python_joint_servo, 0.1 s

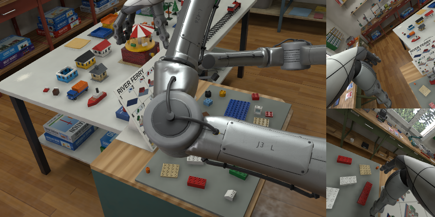R joints 43 47 -38 90 82 -66 -33, 684 -235 170, -1 1 -100, 38 93 0, 104, tips 9 -10 133, 26 112 135, 7 113 135, -11 44 72. L joints 88 25 -38 95 52 -116 67, 675 -4 599, 0 0 -100, -100 0 0, 104, tips 9 10 133, 25 -112 135, 6 -113 135, -11 -113 131. Torso joints 912. Base. Camera 293 661 957, 37 -71 -60, -90 -42 -6
right.servo_j([0.745, 0.819, -0.671, 1.563, 1.432, -1.145, -0.584])
right.gripper.move(0.104)
right.move_thumb(0.009, -0.010, 0.133)
right.move_index(0.026, 0.112, 0.135)
right.move_middle(0.007, 0.113, 0.135)
right.move_ring(-0.011, 0.044, 0.072)
left.servo_j([1.544, 0.433, -0.670, 1.659, 0.909, -2.025, 1.167])
left.gripper.move(0.104)
left.move_thumb(0.009, 0.010, 0.133)
left.move_index(0.025, -0.112, 0.135)
left.move_middle(0.006, -0.113, 0.135)
left.move_ring(-0.011, -0.113, 0.131)
torso.move(0.912)
base.move(0.000, 0.000, 0.000)

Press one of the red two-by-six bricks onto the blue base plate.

right.servo_j([0.731, 0.740, -0.705, 1.437, 1.415, -1.096, -0.706])
left.servo_j([1.544, 0.433, -0.669, 1.659, 0.910, -2.026, 1.168])
